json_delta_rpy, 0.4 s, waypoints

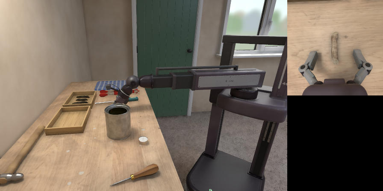R 601 -545 896, 45 -41 -79, -68 -73 -1, 70. Camera 1173 129 1323, -73 -58 -37, -62 79 0

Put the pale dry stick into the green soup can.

{"arm": {"position": {"x": 0.9, "y": 0.2, "z": 0.1}, "grip": 0.43}}
